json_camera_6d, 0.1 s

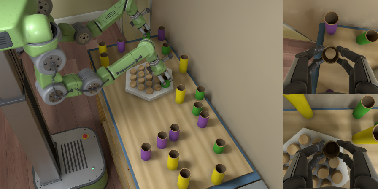R 126 -86 1546, 42 51 75, 33 68 -65, 27, tips 19 -21 146, 18 23 146, -18 23 146, -18 -22 146. L 26 -388 1806, 42 45 79, 43 66 -61, 29, tips 19 22 147, 18 -23 147, -18 -23 146, -18 22 146. Base. Camera 1165, 0 -68 -74
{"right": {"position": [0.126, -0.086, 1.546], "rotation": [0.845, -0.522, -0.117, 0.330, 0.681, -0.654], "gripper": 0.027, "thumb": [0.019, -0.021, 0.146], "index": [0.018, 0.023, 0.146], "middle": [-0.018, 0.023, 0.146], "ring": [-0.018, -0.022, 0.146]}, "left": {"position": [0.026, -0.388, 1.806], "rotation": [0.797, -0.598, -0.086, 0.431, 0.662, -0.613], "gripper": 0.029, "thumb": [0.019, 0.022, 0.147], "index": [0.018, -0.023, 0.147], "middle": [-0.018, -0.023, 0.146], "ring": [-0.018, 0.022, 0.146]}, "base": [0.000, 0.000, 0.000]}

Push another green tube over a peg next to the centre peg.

{"right": {"position": [0.126, -0.084, 1.547], "rotation": [0.847, -0.520, -0.114, 0.330, 0.680, -0.655], "gripper": 0.012, "thumb": [0.018, -0.013, 0.144], "index": [0.019, 0.011, 0.143], "middle": [-0.017, 0.011, 0.143], "ring": [-0.017, -0.011, 0.143]}, "left": {"position": [0.027, -0.388, 1.805], "rotation": [0.797, -0.598, -0.086, 0.431, 0.662, -0.613], "gripper": 0.014, "thumb": [0.018, 0.013, 0.144], "index": [0.018, -0.012, 0.143], "middle": [-0.018, -0.011, 0.143], "ring": [-0.018, 0.011, 0.143]}, "base": [0.000, 0.000, 0.000]}
